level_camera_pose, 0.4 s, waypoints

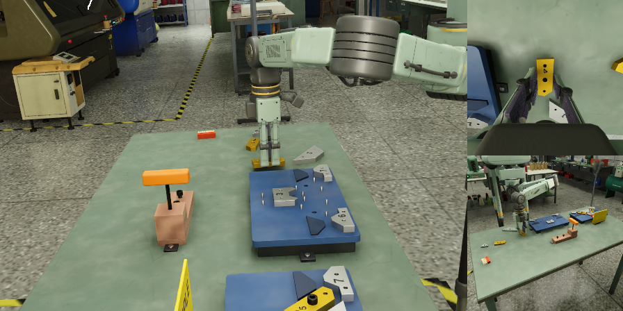R 54 412 1109, 0 100 0, -9 0 100, 28. Base. Camera 446, -2 34 94, 100 7 0
R514603527500600500491500600028 B500500500

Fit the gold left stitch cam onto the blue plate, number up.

R517590508483599501513501599018
